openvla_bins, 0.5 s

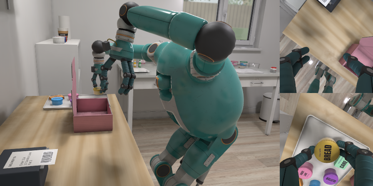R -230 -23 1310, -4 96 27, 69 22 -69, 50, tips 0 -34 146, 12 31 147, -12 34 147. L -86 -23 751, -24 96 10, -74 -25 62, 81, tips 0 50 146, 12 -49 147, -12 -49 147. Base. Camera 402, 4 -96 -27

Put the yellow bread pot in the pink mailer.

147 126 37 129 66 111 71 128 128 128 128 128 128 128 128 128 128 128 128 128 128 128 164 128 128 128 128 128 128 128 128 128 128 128 128
